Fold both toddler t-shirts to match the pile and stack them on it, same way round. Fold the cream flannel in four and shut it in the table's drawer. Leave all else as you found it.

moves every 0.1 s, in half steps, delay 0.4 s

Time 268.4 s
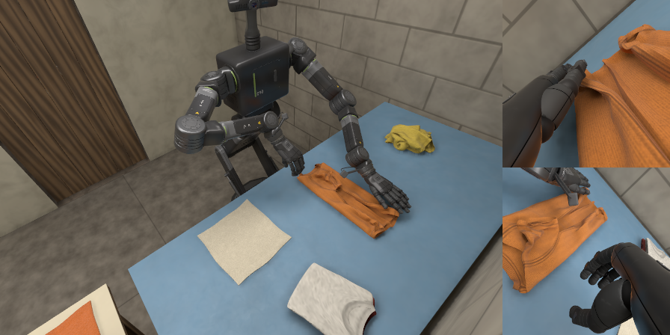C543 R525696454500600500580500440040t515519624i521574625m504574625r488575622l473577609e440626427 L610732425521593469450537578030t555396574i527357597m505346602r482355597l460377585e590676536

L482502489e487496482
L486500490
hold
hold
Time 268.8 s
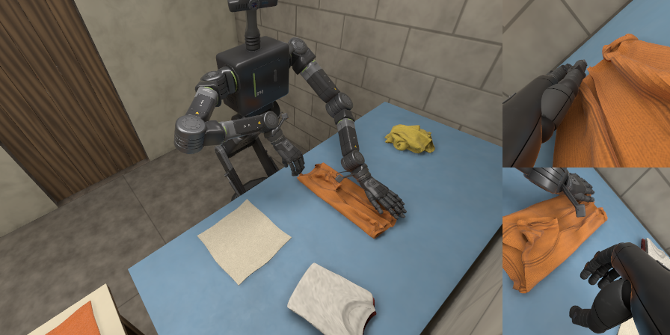C543 R525696454500600500580500440040t515519624i521574625m504574625r488575622l473577609e440626427 L606734421521593469450537578030t555396574i527357597m505346602r482355597l460377585e585677532

hold
hold
hold
hold
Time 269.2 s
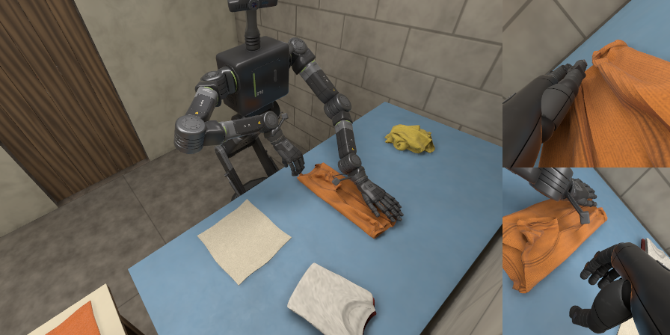C543 R525696454500600500580500440040t515519624i521574625m504574625r488575622l473577609e440626427 L603734419521593469450537578030t555396574i527357597m505346602r482355597l460377585e584677530

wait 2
L500500504
L500504504
L500506504
L498506502
L500506502
L500508504
L500506504
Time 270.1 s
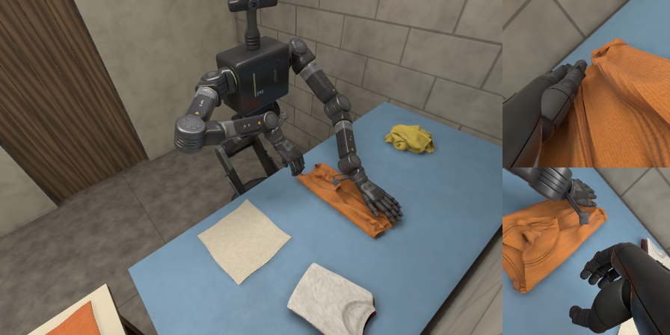C543 R525696454500600500580500440040t515519624i521574625m504574625r488575622l473577609e440626427 L603735420521593469450537578030t555396574i527357597m505346602r482355597l460377585e584677530

L500506504
L500506502
L500506504
L498506504
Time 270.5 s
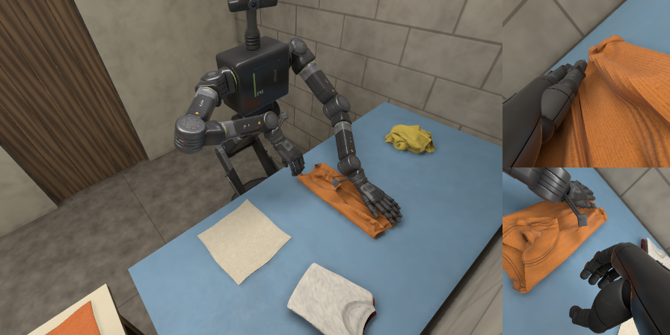C543 R525696454500600500580500440040t515519624i521574625m504574625r488575622l473577609e440626427 L603737420521593469450537578030t555396574i527357597m505346602r482355597l460377585e583678530

L500504504
hold
hold
hold
